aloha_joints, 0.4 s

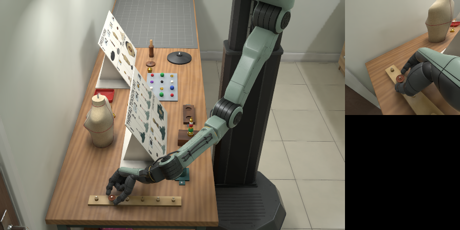R joints 43 30 57 -53 -63 133, 495 -607 26, 40 -59 -71, -83 -56 0, 20, tips 19 29 149, 20 84 150, 8 52 89, -13 48 79. Torso joints 649. Base. Camera 1485 -431 1163, -79 3 -61, 3 100 2
[0.753, 0.518, 1.003, -0.921, -1.108, 2.324, 0.17, 0.019, 0.029, 0.149, 0.020, 0.084, 0.150, 0.008, 0.052, 0.089, -0.013, 0.048, 0.079, 0.649, 0.000, 0.000, 0.000]

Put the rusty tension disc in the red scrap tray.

[0.751, 0.518, 1.005, -0.920, -1.110, 2.322, 0.11, 0.019, 0.034, 0.149, 0.020, 0.080, 0.150, 0.007, 0.052, 0.090, -0.013, 0.048, 0.079, 0.649, 0.000, 0.000, 0.000]
